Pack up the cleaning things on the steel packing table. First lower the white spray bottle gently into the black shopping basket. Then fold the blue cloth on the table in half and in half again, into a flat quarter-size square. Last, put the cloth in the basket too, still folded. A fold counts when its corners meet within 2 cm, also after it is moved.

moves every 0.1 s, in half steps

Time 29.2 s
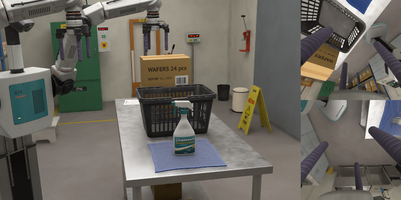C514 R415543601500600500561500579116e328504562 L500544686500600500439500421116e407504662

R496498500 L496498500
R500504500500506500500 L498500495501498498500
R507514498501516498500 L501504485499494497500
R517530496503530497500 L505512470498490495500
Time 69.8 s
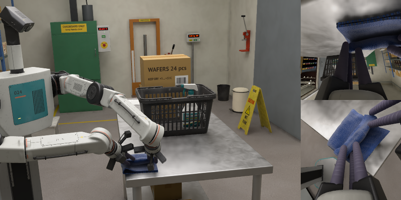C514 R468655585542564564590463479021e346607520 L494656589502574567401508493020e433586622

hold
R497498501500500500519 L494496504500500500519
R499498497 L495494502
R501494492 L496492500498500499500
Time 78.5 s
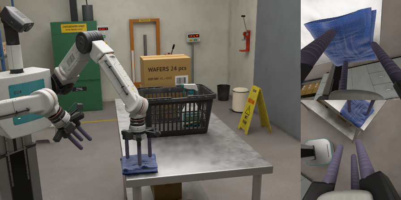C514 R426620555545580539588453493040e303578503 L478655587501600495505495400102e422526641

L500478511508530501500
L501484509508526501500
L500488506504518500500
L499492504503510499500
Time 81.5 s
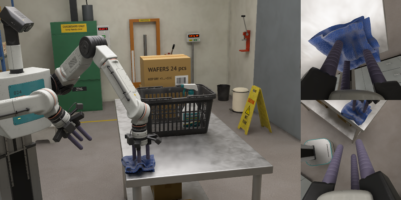C514 R426620556545580539588453493040e303578503 L479662587500600500487500401054e427532639

L499504504502500501493
hold
L499504504500500500500
hold
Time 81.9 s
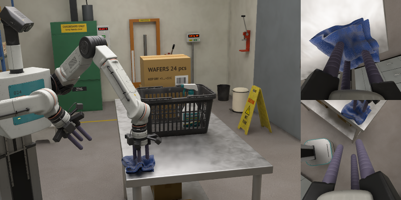C514 R426620555545580539588453493040e303578503 L479662587500600500487500401048e426532639

hold
L499504504500500500490
L499504504500500500490
L499504504500500500492
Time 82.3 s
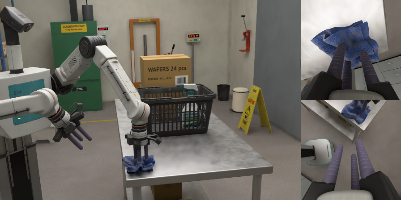C514 R426620556545580539588453493040e303578503 L479662587501600500487500401035e426532639

hold
L499504504500500500490
L497504503499500502490
L496504505499500502490
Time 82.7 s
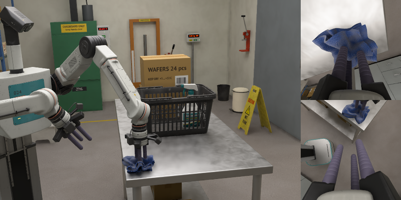C514 R426620556545580539588453493040e303578503 L479661587500600500487500401027e427532639

L499504504500500500490
L499504504502500501490
L499504504502500501490
L499504504500500500490
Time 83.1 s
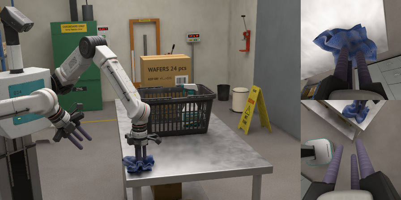C514 R426620556545580539588453493040e303578503 L479661587500600500487500401022e426532639

L499504504500500500490
hold
hold
L497502503
hold
L499504504
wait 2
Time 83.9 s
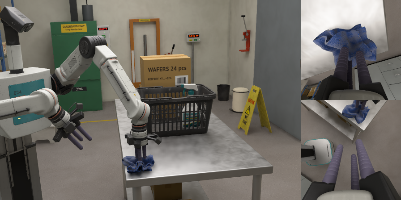C514 R426620556545580539588453493040e303578503 L479661587500600500487500401021e426532639

R499494502 L499498504
R501482503e504488500 L499486504e507490498
R501464503e504470500 L499470504e508474496
R499452504e504456500 L499454504e505462498
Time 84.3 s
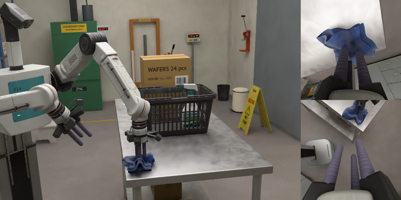C514 R426615555545580539588453493040e303575503 L479657587500600501487501401021e426528639

R496448505e504454501 L497446503e502460501
R499448504e504458500 L499446502e500462500
R499458504e504462500 L499456504e503468497
R499468502e504466500 L499468502e507472494
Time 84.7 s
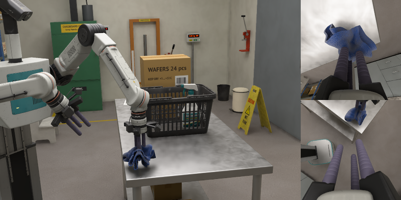C514 R426605556545580539588453493040e303565503 L479646587500600500487501401021e426518639

R499482502e503478499 L499482502e509484493
Le506500496
hold
hold
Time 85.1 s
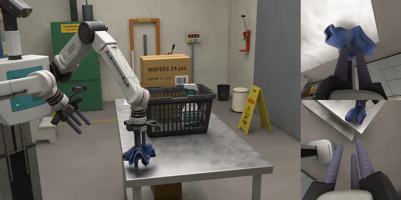C514 R426604555545580539588454493040e303562503 L479646587500600501487501401021e426515639

hold
L499498504
hold
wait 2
L501484513
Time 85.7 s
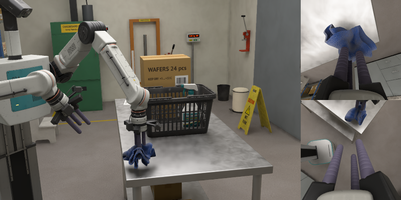C514 R426604555545580539588453493040e303562503 L479645587500600501487501401021e426515639

L505466526
L511444545
L516426559
L519414569
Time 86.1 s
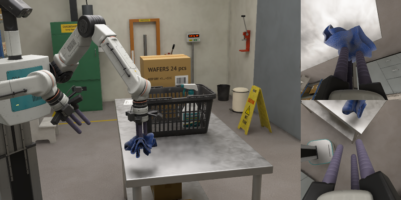C514 R426604555545580539588453493040e303562503 L482634596501600500487500401021e425507647

L520410573
L520408573
L520408572
L521412574
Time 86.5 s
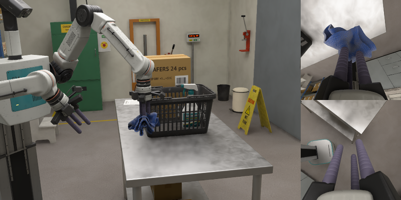C514 R426604556545580539588453493040e303562503 L486617609501600500487500401021e420495662

L521418580
L523426588
L525432593
L526438595
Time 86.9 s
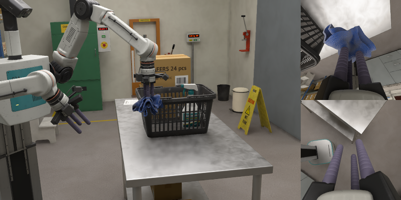C514 R426604556545580539588453493040e303562503 L491600627501600500487500401021e416489677

L526444595
L527454600
L529466605
L530480607500502500500
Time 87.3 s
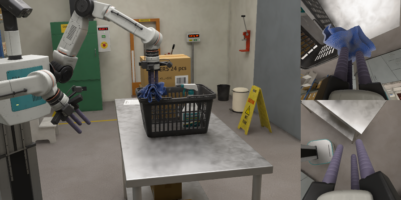C514 R426604556545580539588453493040e303562503 L498588652500600500487500401021e414486691

R499498502 L530492609e516510561
L531498612e519512558
L531500612e516514553
L530500609
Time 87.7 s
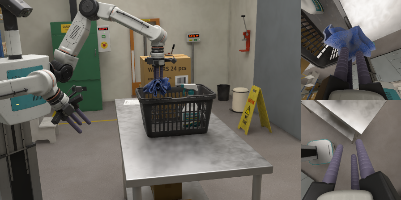C514 R426603556545580539588453493040e303562503 L505587676500600499486499401021e417488705

L529504607
L525520599e520520527
L521540587e526516495
L518562566e533518480
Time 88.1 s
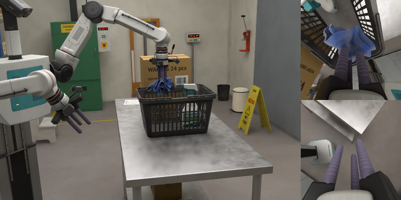C514 R426604556545580539588453493040e303562503 L511593698500600499486499401021e420492711

L513578545e539526493
L505592526
L500600513501502498500
L496602505
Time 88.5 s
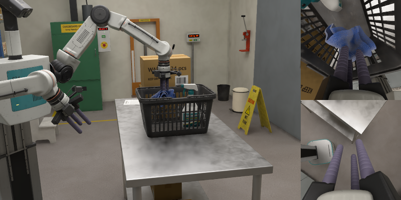C514 R426604556545580539588454493040e303562503 L513613705500600500486500401021e428498711

L496602499
L497598497
L496588499
L496566500
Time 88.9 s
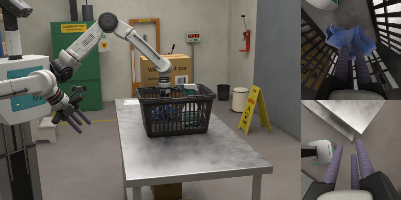C514 R426604556545580539588454493040e303562503 L513635705500600500486500401021e438507711

L497542501
L496516499
L496500499
hold
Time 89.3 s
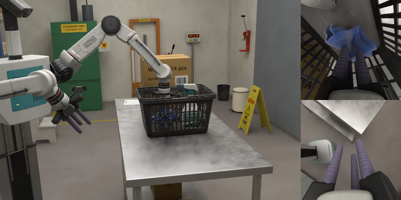C514 R426604556545580539588454494040e303562503 L513641705500600500485500401021e440510710

hold
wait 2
L496498499
L496496499
hold
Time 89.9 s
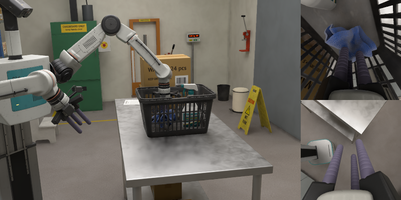C514 R426604556545580539588454493040e303562503 L513641705500600500485500401021e440510710

L496496499
hold
hold
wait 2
L497508501
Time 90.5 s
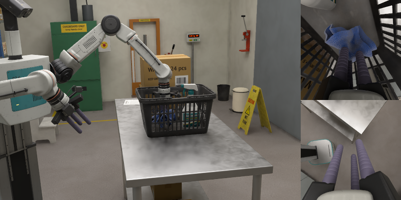C514 R426604556545580539588454493040e303562503 L513641705500600500485500401021e440510710

L497522501
L498538499
L498548499
L496552500
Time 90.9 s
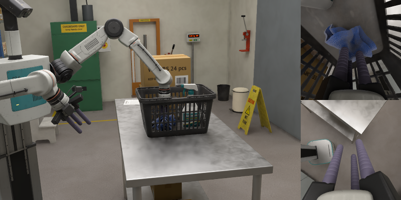C514 R426604556545580539588454493040e303562503 L513651705500600500485500401021e444515710

L496548500e525534503
L496538500
L496530499
L498520499
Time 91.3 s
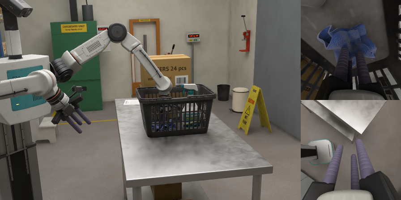C514 R426604556545580539588453494040e303562503 L513659705500600500485500401020e448520710

L498514499500500500521
L496510500
hold
hold
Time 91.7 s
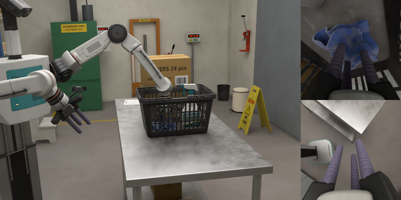C514 R426604556545580539588453493040e303562503 L513660705500600500485500401041e449522710

hold
hold
L497504501500500500515
hold
L496506500
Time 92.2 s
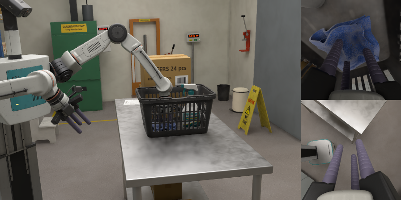C514 R426604556545580539588453493040e303562503 L513660705500600500485501401056e449522710

hold
L495504502500500500514
hold
hold
hold
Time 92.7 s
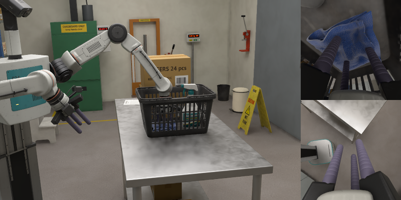C514 R426604556545580539588453493040e303562503 L513660705501600501485501401069e449522710

L496504500499498502515
hold
L497504501498500499500
hold
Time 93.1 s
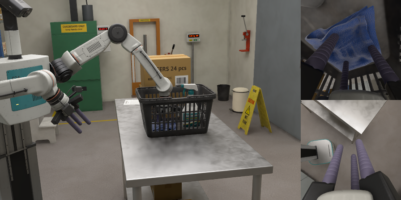C514 R426604556545580539588453493040e303562503 L513660705500600500486500401083e449522710

L495504502500500500507
hold
hold
L497504501
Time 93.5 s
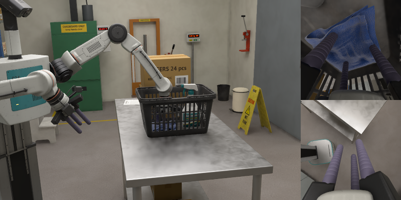C514 R426604556545580539588453493040e303562503 L513661705500600501485501401089e449522710

hold
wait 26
L496498500
L496490500
L497474501
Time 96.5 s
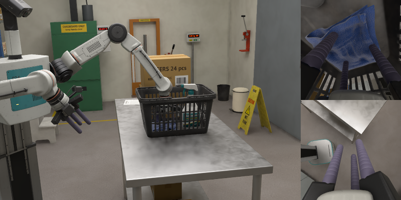C514 R426604556545580539588454493040e303562503 L513660705500600501486501401090e449521710

L497456501
L497436501
L496424500
L494418498
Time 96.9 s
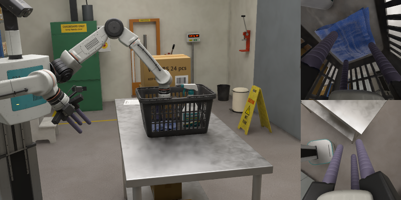C514 R426603556545580539588454494040e303562503 L513647705500600500486500401090e443513710

L496422499
L498440499
L497462501
L497482501
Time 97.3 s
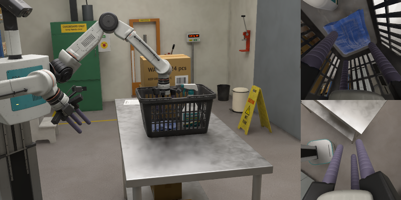C514 R426603556545580539588453493040e303562503 L513634705500600500486500401090e438506710

hold
L498498499
hold
L498500499500500500478
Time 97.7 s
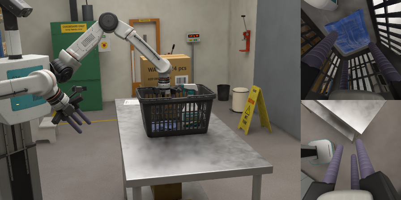C514 R426604556545580539588454494040e303562503 L513634705500600500486500401090e437506710

L497516501
L497536501500500500460
L497558501
L497572501e533546502
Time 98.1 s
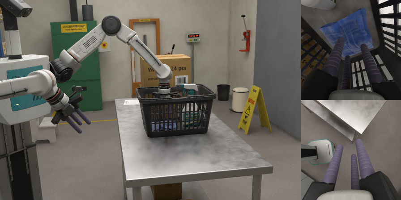C514 R426604556545580539588453493040e303562503 L513644705499600500486500401050e441511710

L497574501
L497566501
L496550500
L496534499
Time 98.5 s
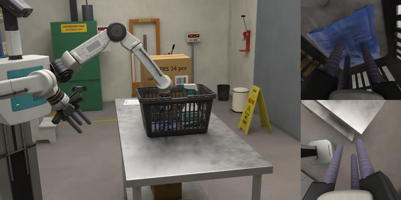C514 R426604556545580539588454494040e303562503 L513657705499600500486500401050e447520710

L498520499
L496512500
L493504502
L490502505
